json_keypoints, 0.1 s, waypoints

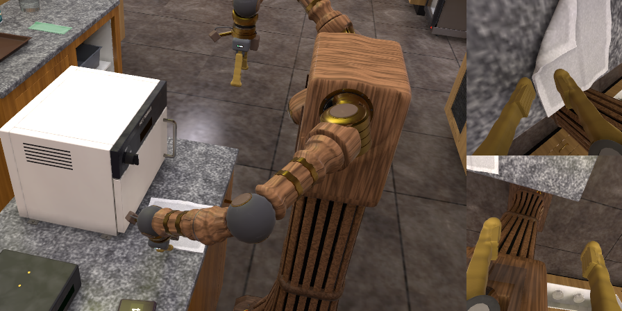R 340 -98 374, 0 0 -100, 0 -100 0, 100. L 437 293 48, 0 -56 -83, 5 -83 56, 26. Camera 158 1184 1007, 11 -80 -58, -98 -19 8
{"right": {"points": [340.5, -97.1, 493.6, 340.4, -37.5, 373.4, 340.3, -157.5, 373.8]}, "left": {"points": [437.5, 360.9, 147.2, 438.1, 274.2, 61.0, 435.8, 312.4, 35.0]}}

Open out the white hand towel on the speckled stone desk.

{"right": {"points": [341.2, -97.7, 493.8, 341.1, -37.9, 373.6, 341.1, -157.9, 373.9]}, "left": {"points": [440.4, 311.1, 181.8, 441.0, 262.9, 69.3, 438.5, 310.9, 59.4]}}
